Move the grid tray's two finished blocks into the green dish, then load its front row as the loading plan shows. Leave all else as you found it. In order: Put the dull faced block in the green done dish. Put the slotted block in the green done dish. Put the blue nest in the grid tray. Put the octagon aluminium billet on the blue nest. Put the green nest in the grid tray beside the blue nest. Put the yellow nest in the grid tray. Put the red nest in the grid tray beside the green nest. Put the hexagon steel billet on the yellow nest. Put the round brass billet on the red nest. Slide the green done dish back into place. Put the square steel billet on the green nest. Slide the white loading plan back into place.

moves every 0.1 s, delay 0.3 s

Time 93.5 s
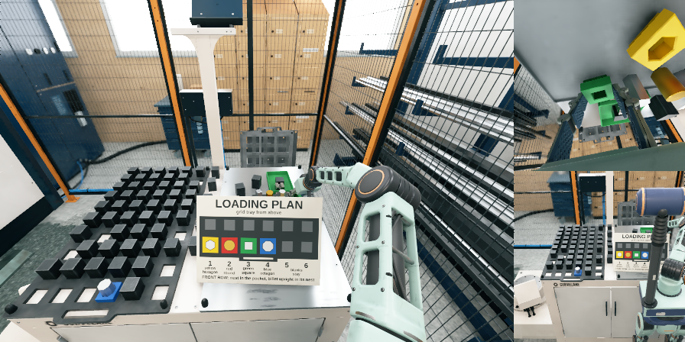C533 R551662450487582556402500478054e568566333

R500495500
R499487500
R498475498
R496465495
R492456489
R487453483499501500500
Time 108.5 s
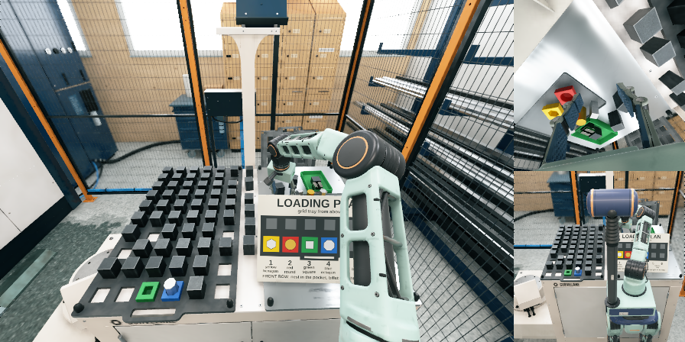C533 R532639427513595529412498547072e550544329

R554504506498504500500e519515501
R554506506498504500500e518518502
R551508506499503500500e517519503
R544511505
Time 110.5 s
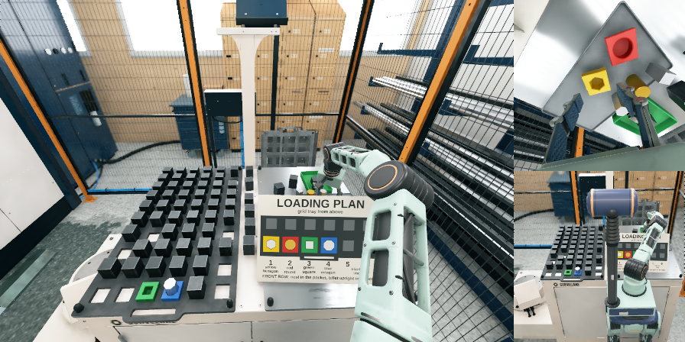C533 R582652430514597522417500556072e570561330

R500513499
R500509500
R500504501
R500501500
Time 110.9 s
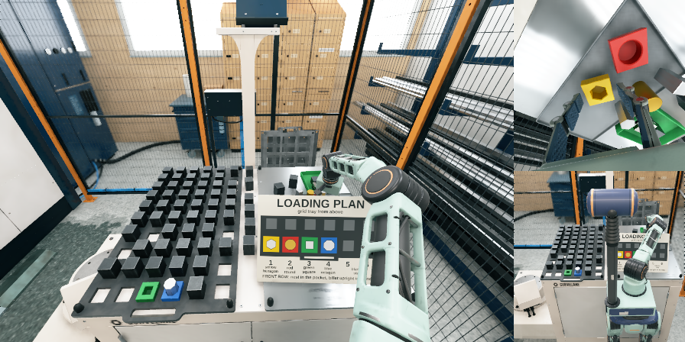C533 R582661429514597522417500556072e571565331

R500500500500500500473
R500500500
hold
hold
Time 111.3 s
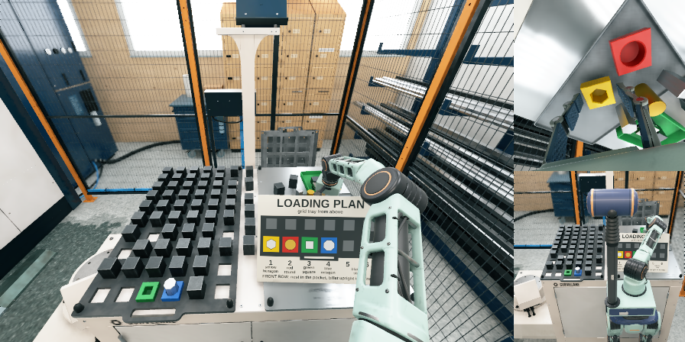C533 R582663430514597522417500556072e571566332

hold
hold
hold
hold
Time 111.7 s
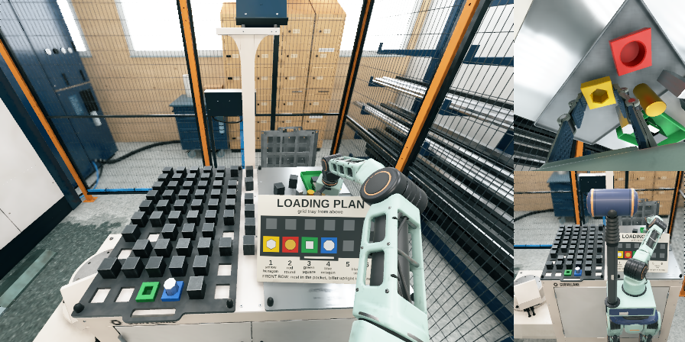C533 R582663430514597522417500556054e570566332

R500494500
R499487500
R493478498e499488497
R484472497e496482495
R470470494499499499500e491477494
R458473493499498500500e486475495
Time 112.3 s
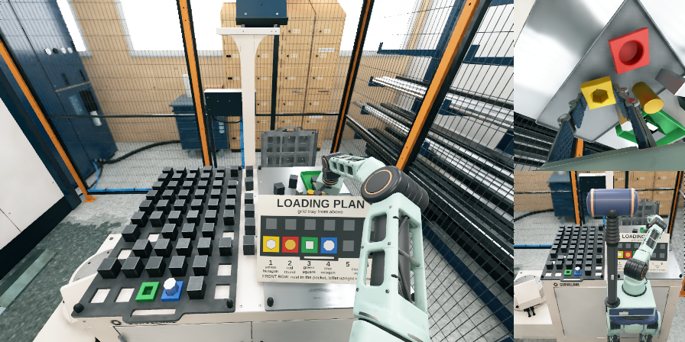C533 R582660430514597522417500556054e570565331

R452478492500498500500e483476496
R451482491500497500500
R449486491499497500500
R448488492499497501500
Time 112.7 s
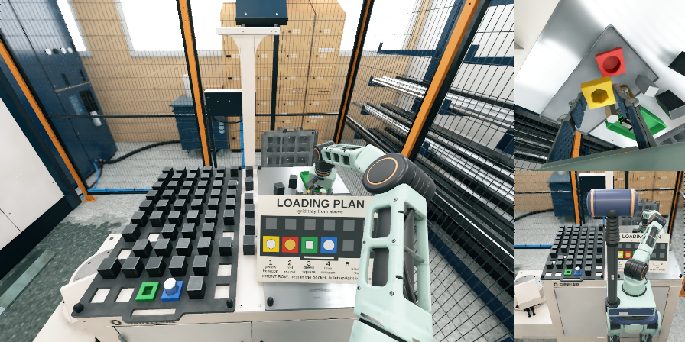C533 R569648427514597522416500555054e567555329

R447490491499496501500
R449491491500496500500e482490500
R448492491500496500500
R448493491500496500500
